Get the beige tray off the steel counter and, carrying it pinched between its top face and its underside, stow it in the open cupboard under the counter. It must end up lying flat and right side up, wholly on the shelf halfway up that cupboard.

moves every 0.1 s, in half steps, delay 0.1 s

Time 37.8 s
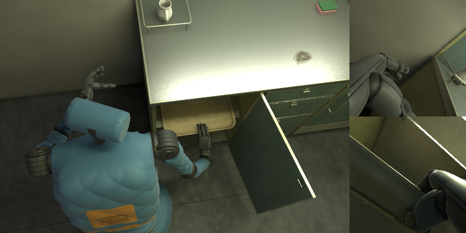C567 R555904409484502599501400502000t517536623i524550624m506552624r487551621e534867336 L435798426582523552555487418096t517513622i529394623m506393625r482393621e373853376

hold
hold
R498496499500500500500t505528488i499485493m500498499r500495498
Rt501509497i500496498m500499499r500499499
Rt500499500i500501500m500501500r500501500
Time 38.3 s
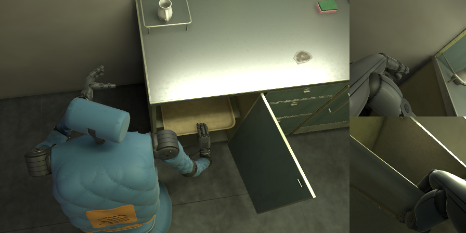C567 R555905409484503599500400503000t517536623i524551624m506552624r487552621e534867336 L435798426582523552555487418096t517513622i529394623m506393625r482393621e373853376

Rt500499500i500501500m500501500r500501500
Rt500498500i500501500m500502500r500502500
Rt500498500i500502500m500503500r500503500
Rt500495499i501508499m500507500r499508500
Rt500490500i502517500m500513501r499514500
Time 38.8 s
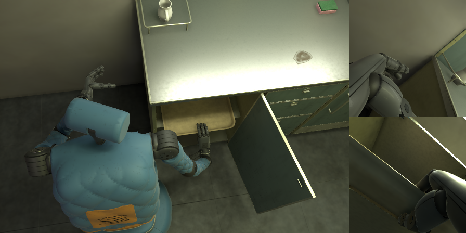C567 R555905409484502599501400502007t516532623i524555624m506556624r487556621e534867337 L435798426582523552555486418096t517513622i529394623m506393625r482393621e373853376

Rt500486500i502519500m500515500r498518500
Rt500484501i502518501m500515501r499513500
Rt500490500i501511500m500513500r499511500
Rr499507500
hold
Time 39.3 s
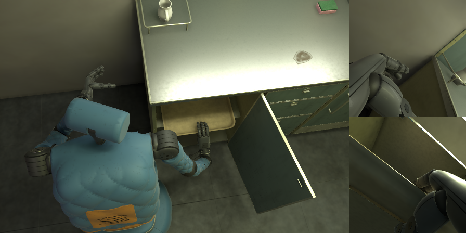C567 R555905409484501599501400502046t516515623i526578625m506577625r485576621e534867337 L435798426582523552555486418096t517513622i529394623m506393625r482393621e373853376

hold
R500496496498500499500
R501492485486500497500
R501488471476500495500
R502486456474500494500
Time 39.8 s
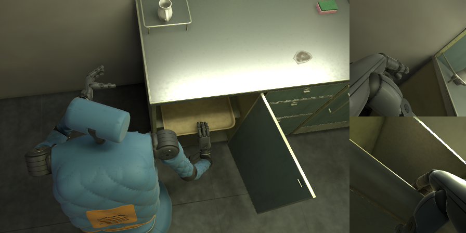C567 R555904406484512598498401511047t516515623i526578624m506579624r485578621e533865325 L435798426583523552555487418096t517513622i529394623m506393625r482393621e373853376

R504488446475500496500
R507490436477500497500
R510494436479500496500
R508506448479500496500
R504518469479500496500
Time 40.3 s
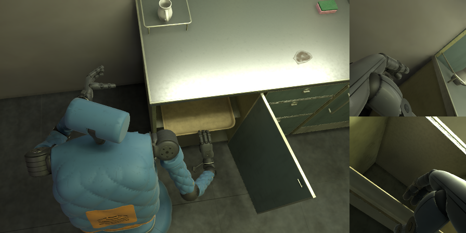C567 R557904391485534593495406534047t516515623i526578624m506579624r485578621e534856303 L435798426582523552555487418096t517513622i529394623m506393625r482393621e373853376

R498518504484500496500
R493512532488500496500
R490504551492500498500
R488498564496500500500
R488494568498500499500
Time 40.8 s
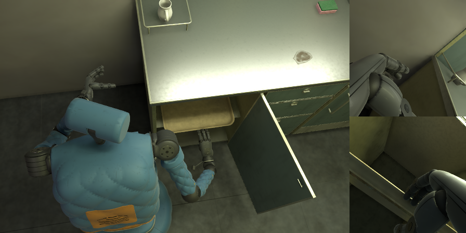C567 R556908400486544589493410543046t516515623i526578624m506577624r485578621e536856305 L435798426582523552555486418096t517513622i529394623m506393625r482393621e373853376

R489494566496500498500m500502501
R488496564496500500500
R488496564496500500500m500503501
R490496560495500497500
R490494551495500497500e499512529
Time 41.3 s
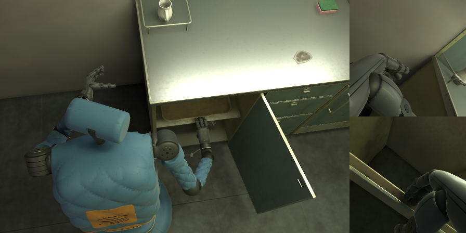C567 R553908418486548587492412547047t516515623i526578624m506578625r485578621e537860314 L435798426582523552555486418096t517513622i529394623m506393625r482393621e373853376

R495494529
Rm500503500
hold
R498496499
R500496491t500497500i500504500m500505500r500504500
R505492462t500491500i501509500m500512500r499510500
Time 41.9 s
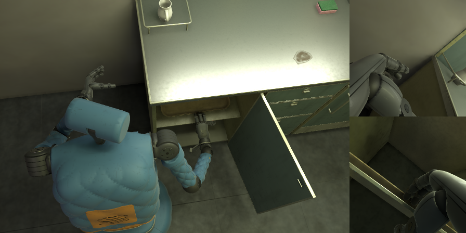C567 R552908422486549586492413548048t516515623i526578624m506580624r485578621e537860315 L435798426582523552555486418096t517513622i529394623m506393625r482393621e373853376

R510488431t500486500i501514500m500514500r499514500
R512486414t500483500i502517500m500515500r499516500
R513482411t501482500i501514501m500515500r498517500
R512480419502500501500t501485499i501514499m500513500r499511500
R510482436r499508500
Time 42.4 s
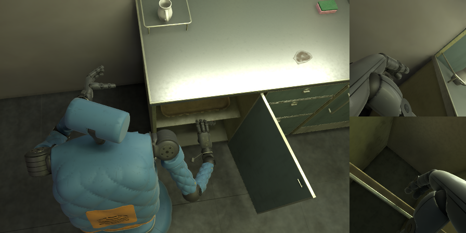C567 R555905402486549586492413548091t517493623i528600625m506601625r483601622e536853300 L435798426582523552555487418096t517513622i529394623m506393625r482393621e373853376

R504490466t500496499r500505499
hold
hold
hold
R499496497
R501496498
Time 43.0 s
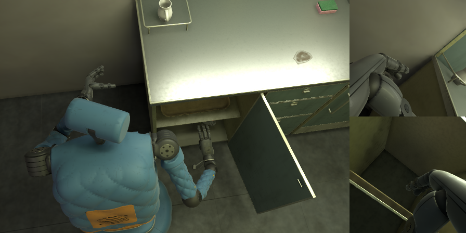C567 R556903395486548586493412548096t517487622i529604624m506607625r482607621e536851298 L435798426582523552555486418096t517513622i529394623m506393625r482393621e373853376

hold
hold
hold
hold
hold
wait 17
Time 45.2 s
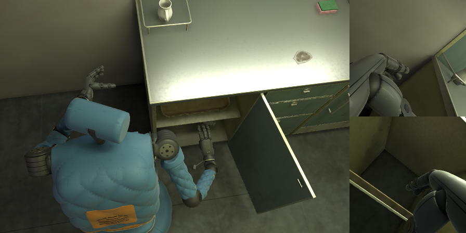C567 R557903395486548586493413548096t517487622i529605624m506607625r482607621e536851298 L435798426582523552555486418096t517513622i529394623m506393625r482393621e373853376

hold
hold
hold
hold
hold
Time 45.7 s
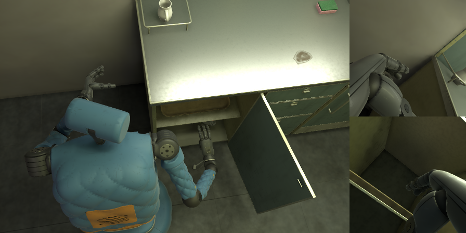C567 R557903395486548586493413548096t517487622i529605624m506607625r482607621e536851298 L435798426582523552555486418096t517513622i529394623m506393625r482393621e373853376

hold
hold
hold
hold
hold
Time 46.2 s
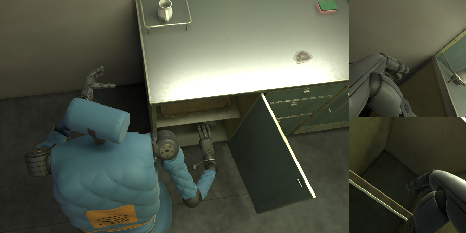C567 R557903395486548586493413548096t517487622i529605624m506607625r482607621e536851298 L435798426582523552555486418096t517513622i529394623m506393625r482393621e373853376

done
